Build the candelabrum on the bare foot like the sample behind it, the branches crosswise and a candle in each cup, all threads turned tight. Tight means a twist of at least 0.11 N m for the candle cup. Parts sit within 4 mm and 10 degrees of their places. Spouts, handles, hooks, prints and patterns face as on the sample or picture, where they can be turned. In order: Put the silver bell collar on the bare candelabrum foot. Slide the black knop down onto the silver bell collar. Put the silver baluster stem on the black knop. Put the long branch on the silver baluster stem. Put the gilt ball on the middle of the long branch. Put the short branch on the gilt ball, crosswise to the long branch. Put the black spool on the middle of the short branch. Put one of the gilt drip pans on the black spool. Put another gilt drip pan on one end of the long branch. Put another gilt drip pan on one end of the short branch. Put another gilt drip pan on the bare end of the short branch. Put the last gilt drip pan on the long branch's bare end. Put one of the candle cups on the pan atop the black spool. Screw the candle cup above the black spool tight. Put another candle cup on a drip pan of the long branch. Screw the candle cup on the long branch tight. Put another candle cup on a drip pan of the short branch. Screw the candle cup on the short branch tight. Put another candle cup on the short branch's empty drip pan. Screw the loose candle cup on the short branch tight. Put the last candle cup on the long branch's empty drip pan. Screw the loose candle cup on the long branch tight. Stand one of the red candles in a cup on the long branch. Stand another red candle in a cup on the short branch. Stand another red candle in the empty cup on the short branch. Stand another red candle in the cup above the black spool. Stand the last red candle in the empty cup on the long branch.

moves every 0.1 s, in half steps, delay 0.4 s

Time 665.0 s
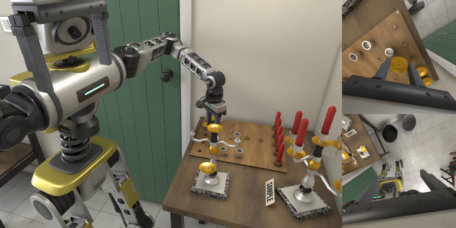C530 R464533338501600500454500411110e404507310 L540644470500600500455500589046e493566522

L522430402e567490433
L517432398e566484424
L513438396e560486418
L507448397
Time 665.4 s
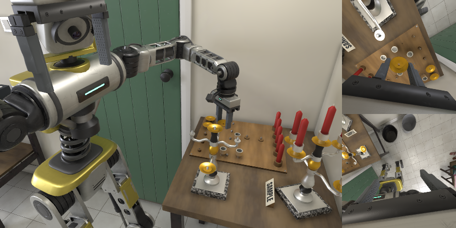C530 R464533338501600500455500411110e404507310 L546628450500600500455500589046e506569512

L501458403
L497472422
L494482445
L495492465
